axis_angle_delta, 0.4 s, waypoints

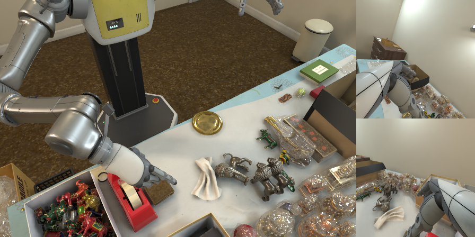R 738 -191 218, -6 55 -83, 97 22 8, 72, tips 9 -10 133, 16 109 135, 7 47 80, -10 43 72. L 519 322 427, 79 -36 -50, -44 -90 -5, 104, tips 9 10 133, 25 -112 135, 6 -113 135, -11 -113 131. Camera 1015 -301 768, -55 34 -76, 53 85 0

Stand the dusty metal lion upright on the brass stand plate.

right position: -0.8 0.2 -0.6; rotation: 0.05 0.99 -0.14 4.6; gripper: 7.2; thumb: 0.0 0.0 0.0; index: 0.0 0.3 -0.1; middle: 0.0 0.0 0.0; ring: 0.0 0.0 0.1
left position: 0.0 0.0 0.0
